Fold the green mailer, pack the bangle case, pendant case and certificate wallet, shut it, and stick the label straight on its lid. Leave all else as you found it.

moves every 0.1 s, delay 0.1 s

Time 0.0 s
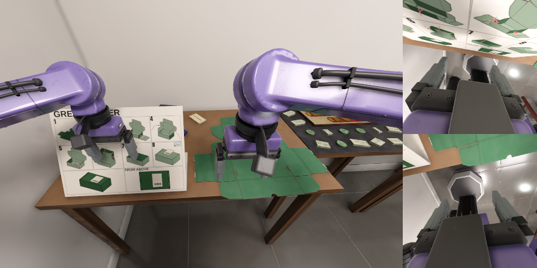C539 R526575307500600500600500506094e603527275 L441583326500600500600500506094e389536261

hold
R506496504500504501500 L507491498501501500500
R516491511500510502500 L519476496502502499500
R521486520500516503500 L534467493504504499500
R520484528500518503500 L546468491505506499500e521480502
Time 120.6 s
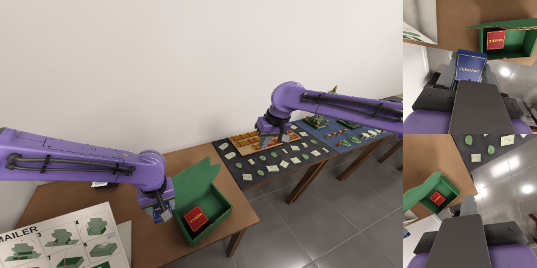C539 R561599357499599514600500509000e609537280 L473627308499600500593501537057e417522272

L558531516500491499500
L553533527500491499500
L548535533500491498500
L543536539501491499500
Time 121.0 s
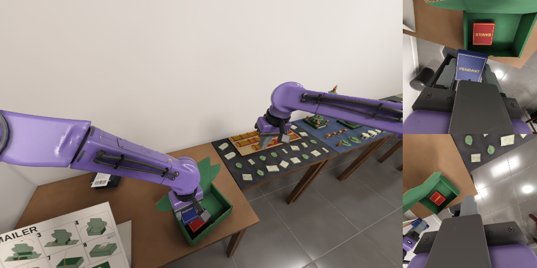C539 R561599357498599514600500509000e609537280 L495639314499600499588502548057e442529287

L539538542501491499500e540542529
L536540544501491499500e535548527
L532542544501492499500e531552525
L526548540501494499500
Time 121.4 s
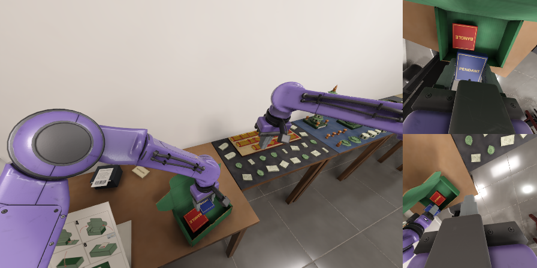C539 R561599357498599514600500509000e609537280 L508652328499600499582501558057e455544297

L521549534e522556518
L513537521e513542512
L507519510
L502506503
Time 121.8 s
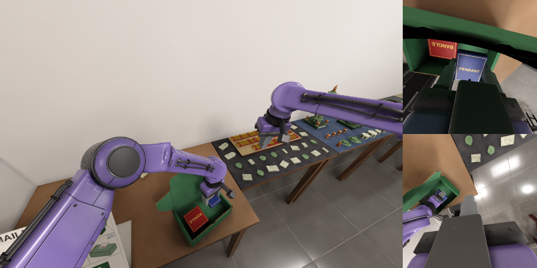C539 R561599357498599514600500509000e609536280 L515666339499600499579501561057e461559301

L500501500
hold
L500503500
L500520500e498518505
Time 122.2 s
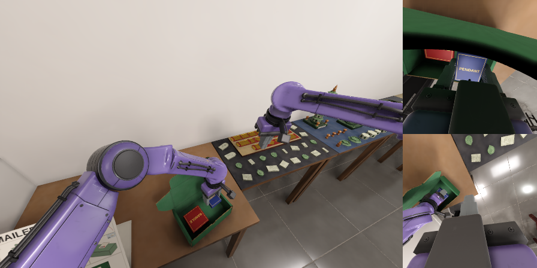C539 R561599357498599514600500509000e609537281 L515667339500600500579500561057e461560302

L500539500e499535508
L500553499e497550509
L500554500
L500544500
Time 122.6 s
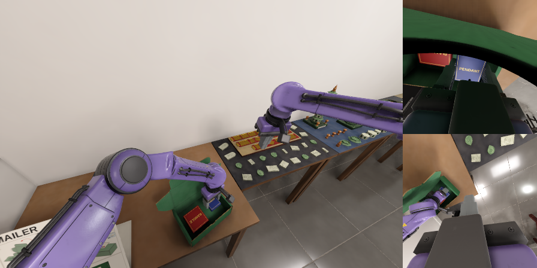C539 R561599357498599514600500509000e609537280 L515680339500600499579501561057e461574304

L501529500
L500515499
L500506499500501500511
hold
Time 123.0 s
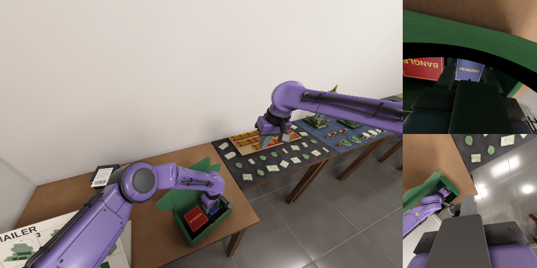C539 R561599357498599514600500509000e609536280 L515690339500600500579500561057e462580304

hold
hold
hold
hold
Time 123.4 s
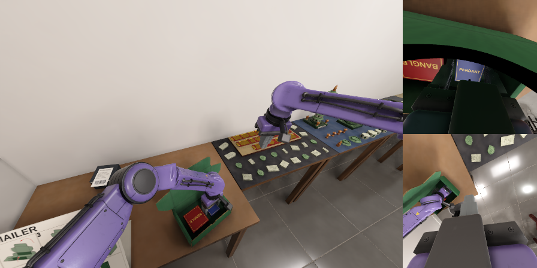C539 R561599357498599514600500509000e609536280 L515690339500600500580500560068e462580304

hold
hold
L501499499
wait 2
L500500500
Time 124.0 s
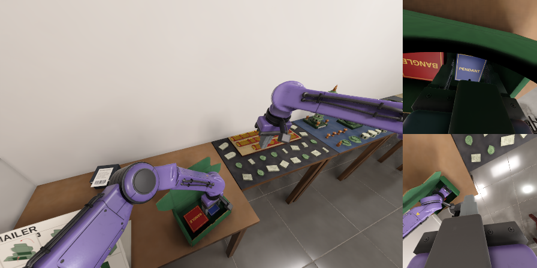C539 R561599357498599514600500509000e609536280 L515690339500600500580500560068e462580304

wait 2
L499482500
L500464500e491470501
L500449500e488461501
L499447497500500500500e486459499
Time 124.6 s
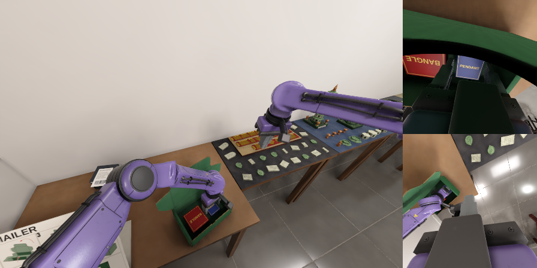C539 R561599357498599514600500509000e609536280 L515685339500600500580500560068e461576304

L492446488e482453496
L484446478e477446492
L475449468e471443488
L468452463e466444483
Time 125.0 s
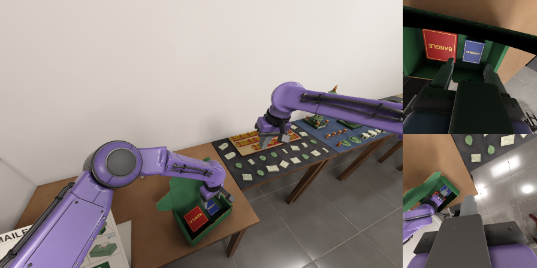C539 R561599357498599514600500509000e609537280 L513666336500600500580500560068e455560303

L462455463e462448480
L457456466e457453476
L454457471e453459473
L451457476e449465470
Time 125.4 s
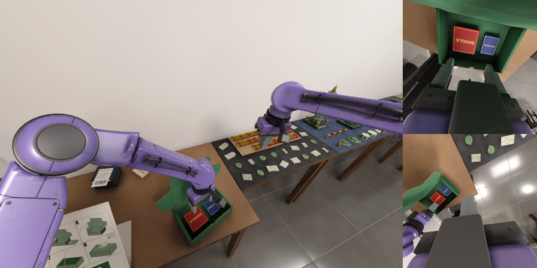C539 R561599357498599514600500509000e609537280 L501650324500600501580499560068e443541296

L448458481e445471467
L446458486e443476464
L444459489e443483461
L443459492e444489458
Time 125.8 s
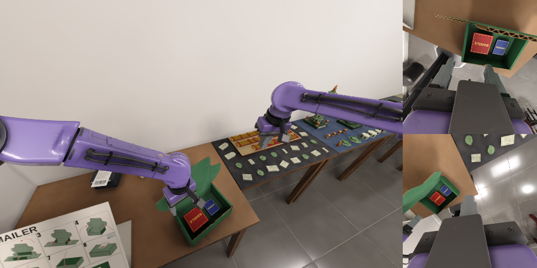C539 R561599357498599514600500509000e609537280 L481633316500600501580499560068e419528281

L443460494e445495455
L442462495e448500453
L441463494e451505451
L444467493e453513454
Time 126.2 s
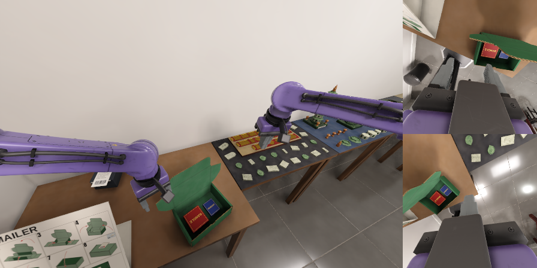C539 R561599357498599514600500509000e609537280 L461619314501600501580499560068e400527264

L460477494e467513469
L479489497
hold
hold
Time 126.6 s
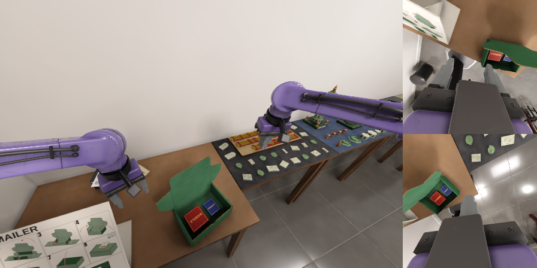C539 R561599357498599514600500509000e609537281 L449612312501600501580499560068e392531257

hold
hold
hold
L498500499
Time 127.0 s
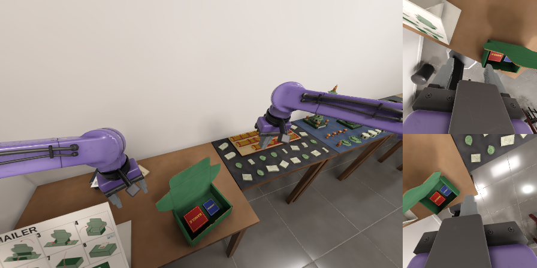C539 R561599357498599514600500509000e609537280 L449612312500600500580500560068e392530256

L498500500
L499500500
hold
hold
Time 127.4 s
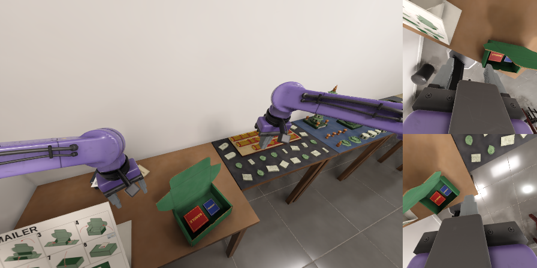C539 R561599357498599514600500509000e609537280 L448612312500600500580500560068e392531256

hold
hold
B503500506
B508500517
B514500530
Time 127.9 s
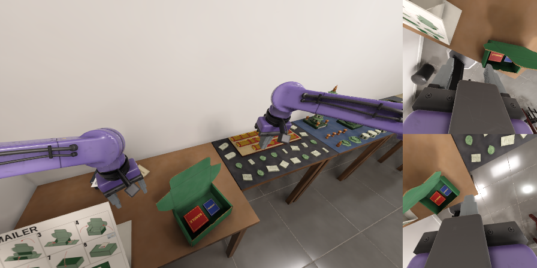C539 R561599357498599514600500509000e609537281 L448612312500600500580500560068e391531256

R498501503 L498501502 B520501542
R497501503 B525501553
B529502562
R497500501 B533502568
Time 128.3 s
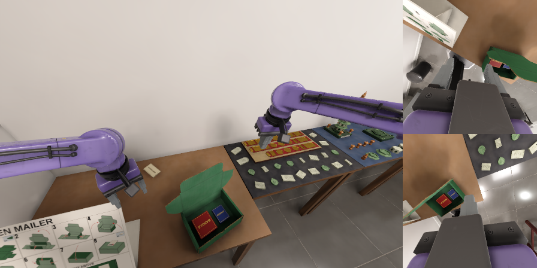C539 R561599357498599514600500509000e607537285 L448612312500600500580500560068e390531255

B536502574
L499500500 B538503578
B538503582
B539503581
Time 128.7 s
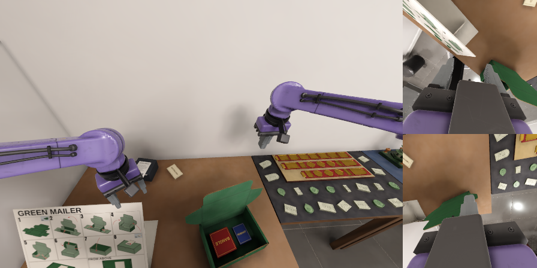C539 R560599357498599514600500509000e608536281 L448612312500600500580500560068e391531256

L498500499 B538503578
B536503576
B533503570
B530502561
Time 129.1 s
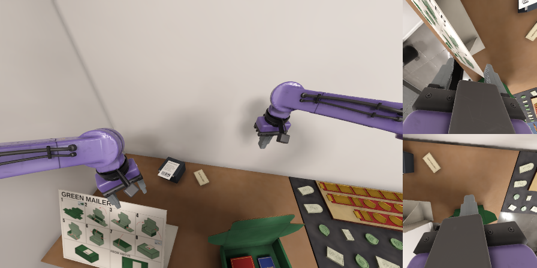C539 R560599357498599514600500509000e607536284 L448612312500600500580500560068e390531254

B526502551
L501500499 B521501542
R502500499 B515501532
R502499498 B509501520
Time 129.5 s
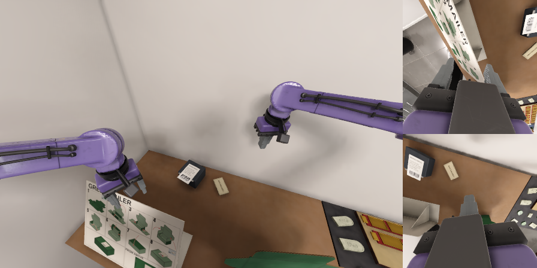C539 R561599357499599514600500509000e609536280 L448612312500600500580500560068e392531255

hold
R502499497 L502499498
L502499499
hold
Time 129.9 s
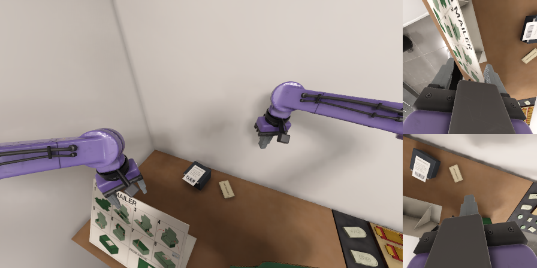C539 R561599357499599514600500509000e609537281 L448612312500600500580500560068e392531256

R500500501
hold
hold
hold
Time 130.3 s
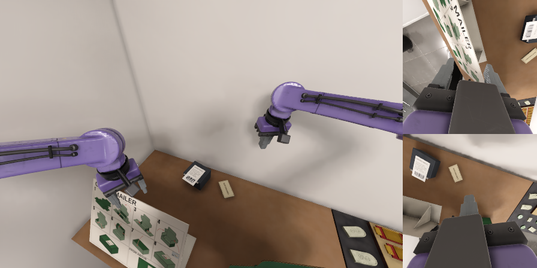C539 R561599357498599514600500509000e609536280 L448612312500600500580500560068e392531256

hold
hold
hold
R498503501500500500510 B500500500
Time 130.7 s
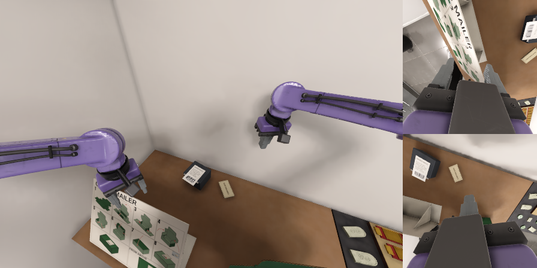C539 R561599357498599514600500509000e609537280 L448612312500600500580500560068e392531256

R492521503499499500509
R485541505499499500522
R480558507497498499500e487514526
R478562508497497499537e484518530
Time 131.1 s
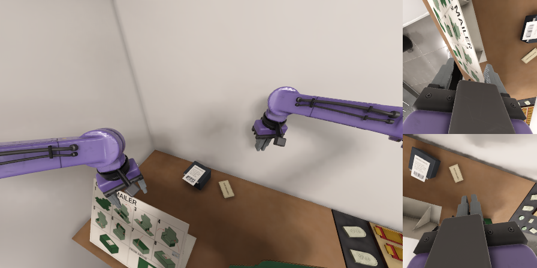C539 R559605358498599513600500510019e607538283 L448612312500600500580500560068e392531257

R479564508496496499500e483521531
R480563507497496500525e481523530
R480563506497497500500e479526530
R479563506497497500505e477529530
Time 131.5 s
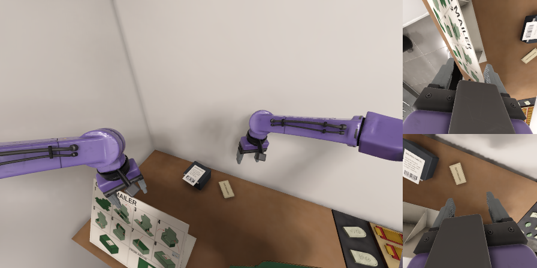C539 R551630361499600508599500514081e599546296 L448612312500600500580500560068e392531256

R479563507496497500500e475532529
R479564507496496500500e472534528
R479564507497496500500e471538526
R480564506497496500500e472541522
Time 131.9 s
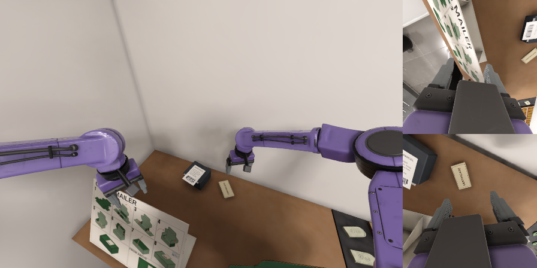C539 R544649363499600504599500517086e592555304 L448612312500600500580500560068e392531256

R483564505498497500500e473544519
R488564504498498500500e475546515
R493560502e480542510
R497552501
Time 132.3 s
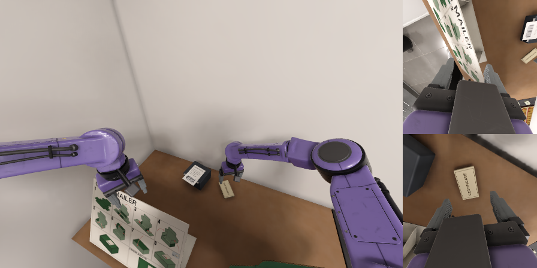C539 R538671365500600500598500521086e582570311 L448612312500600500580500560068e392531256

R499534500
hold
hold
hold
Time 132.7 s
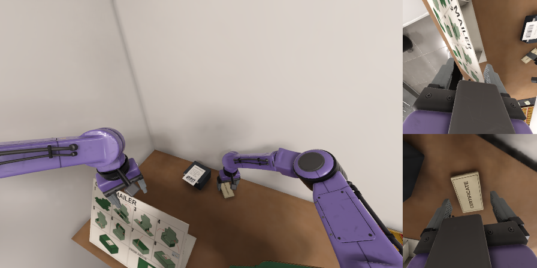C539 R537685365500600500598500521086e578579312 L448612312500600500580500560068e392530256

hold
R499504501500499500500
R498508502500497499500
R498514501
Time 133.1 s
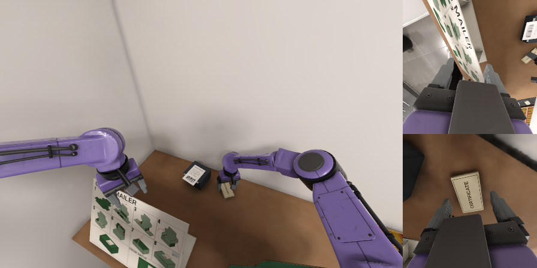C539 R537686366500600500598500522086e577580313 L448612312500600500580500560068e392531256

R499516501
R500512500
hold
R500501500
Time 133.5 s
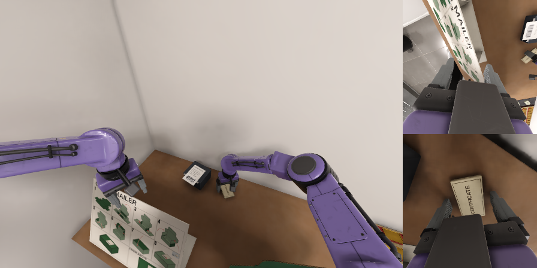C539 R537691366501600500597499524086e575583313 L448612312500600500580500560068e392530256

hold
R500500500500500500467
hold
hold
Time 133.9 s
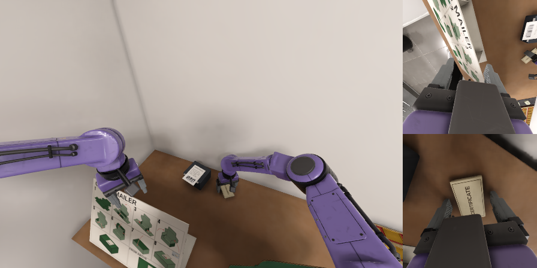C539 R537691366501600500597499524058e575583313 L448612312500600500580500560068e392531256

hold
hold
R500500500500500500495
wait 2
R500489500
R499476499
R495458496e512470498
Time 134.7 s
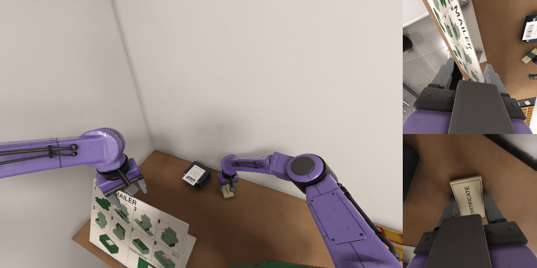C539 R537689366501600500597499524057e576581313 L448612312500600500580500560068e392531256

R489446491
R481438486500501500500
R475437482
R471439479e500457491
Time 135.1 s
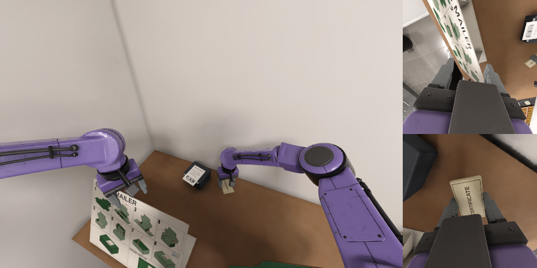C539 R532671363500600501597499523057e579566311 L448612312500600500580500560068e391531256

R469440477499501500500e498461490
R469441477e497463489
R469440477e494463488
R469441478e492465487
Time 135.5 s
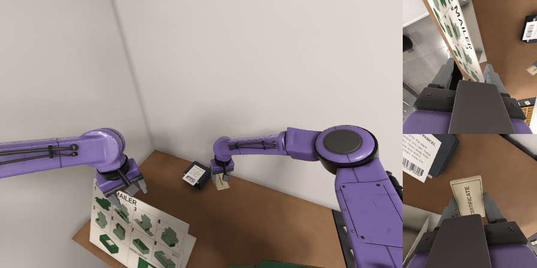C539 R524652356500600501597500522057e579555309 L448612312500600500580500560068e392531256

R469441478500501500500e490467486
R468441477e489468485
R468440477499501500500e487469484
R467441477e485471484
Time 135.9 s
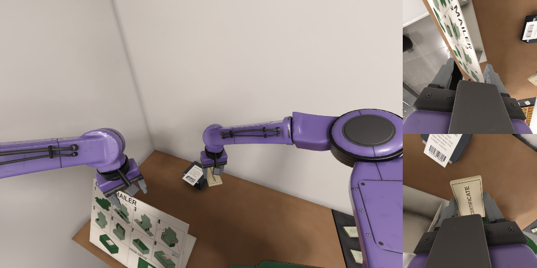C539 R513632348500600501598499522057e576543304 L448612312500600500580500560068e392531256

R469445478e485475485
R478462484
hold
R497495498
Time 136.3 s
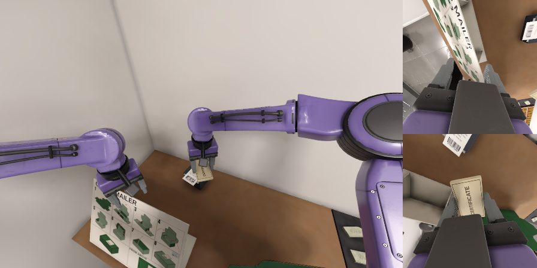C539 R503613341500600500598500521057e571535299 L448612312500600500580500560068e392531256

hold
hold
hold
R500500499
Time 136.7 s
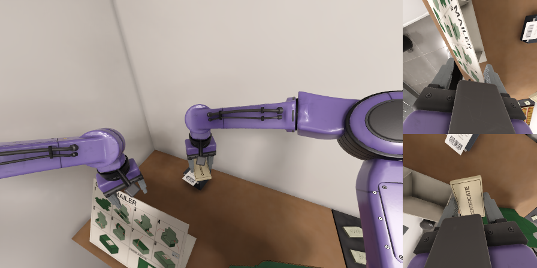C539 R502612340500600500598500521057e570534298 L448612312500600500580500560068e392531256

B498500504
B492500514
B483500530
R499499497 L499499497 B474499547
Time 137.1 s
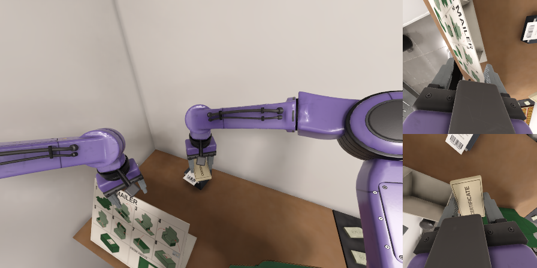C539 R502612340500600499598500521057e569534297 L448612312500600499580501560068e391530252

B467498561
R496497495 L497498494 B461497571
B458497574
B458497575
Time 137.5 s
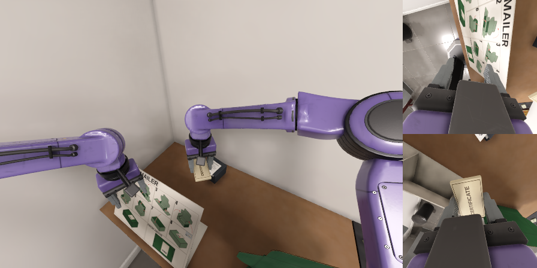C539 R502612340500600500598500521057e569534298 L448612312500600500580500560068e391531250

L502500500 B459497572
B462497566
B468498556
B476498542
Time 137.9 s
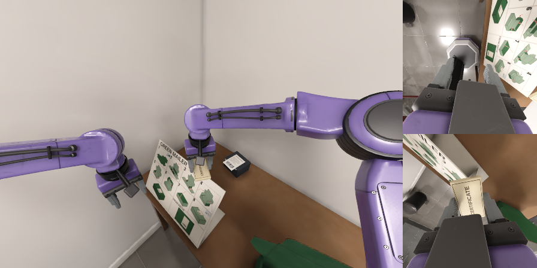C539 R501612340500600500598500521057e569534298 L448612312500600500580500560068e391531253

R502501502 L501500503 B484499527
hold
R504502504 L503501505 B496499495
L503501504 B493499483
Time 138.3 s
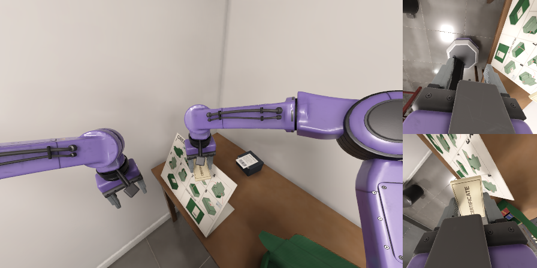C539 R502612341501600500598499521057e571534299 L448612312500600500580500560068e392531257

B486500471
R501498496 B480500459
R502497494501501500500 L502498495 B474501449
B469501439
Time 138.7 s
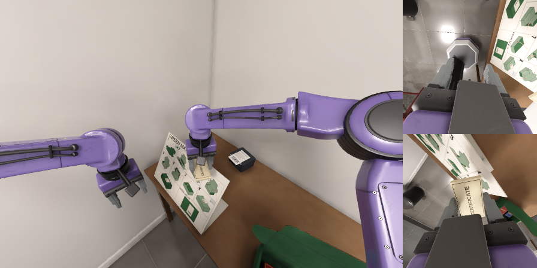C539 R502612340500600499598500521057e571534297 L448612312500600500580500560068e392530255

B465502430
B462502424
R500500500 B460503419
B459503416
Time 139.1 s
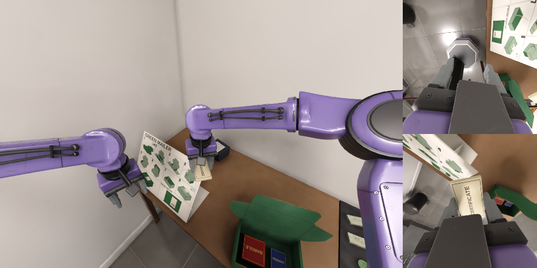C539 R502612340500600500598500520057e573534293 L449612312500600500580500560068e393530257

L500499498 B458503415
B458503417
B459503418
B461503422
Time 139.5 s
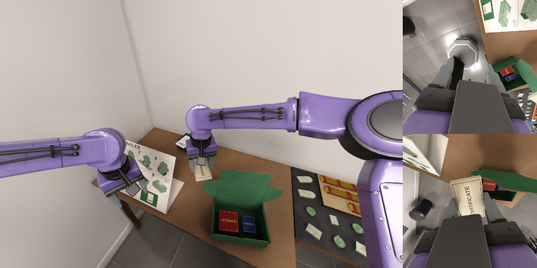C539 R502612340500600500598500520057e570534298 L449612312500600500580500560068e392530257

B465503429
B469502437
B473502447
B477502457
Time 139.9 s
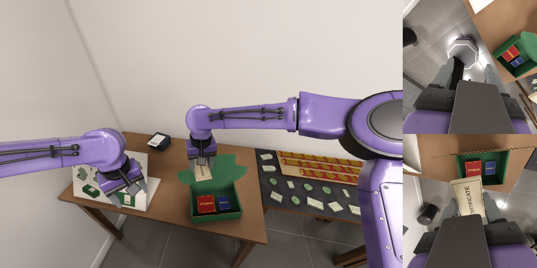C539 R502612340500600500598500520057e572534296 L449612312500600500580500560068e392530258

R498500501 B483501468
L498500500 B490501482
B496501493
R498501502
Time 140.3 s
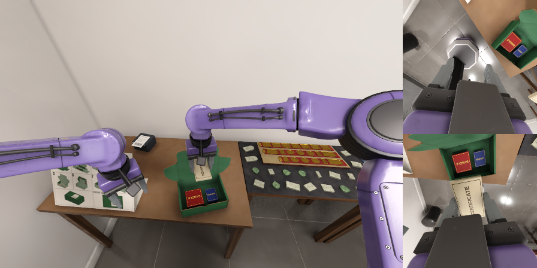C539 R502612340500600500598500520057e570534299 L448612312500600500580500560068e392530257

R498501502
hold
hold
hold
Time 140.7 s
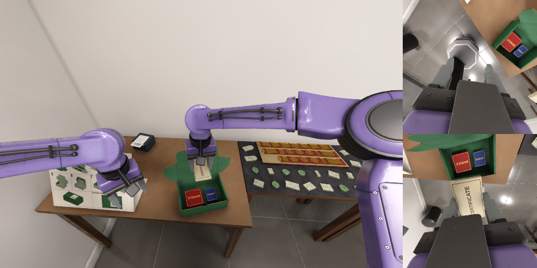C539 R502612340501600500598499520057e571534298 L448612312500600500580500560068e392530256

R497521504 B500500500
R493543509
R491561509500499500500e485528520
R491563508e486530520
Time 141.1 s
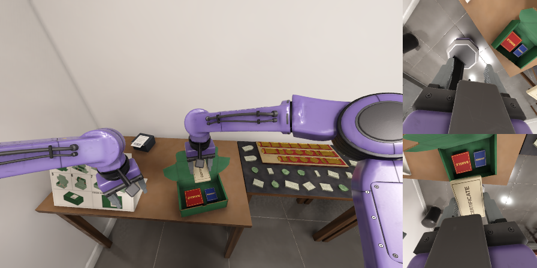C539 R501618342501600500598499520057e568536301 L448612312500600500580500560068e392530257

R492564505e486532519
R492563506501499501500e483534517
R491563510e481538516
R490562516501498501500e479542515
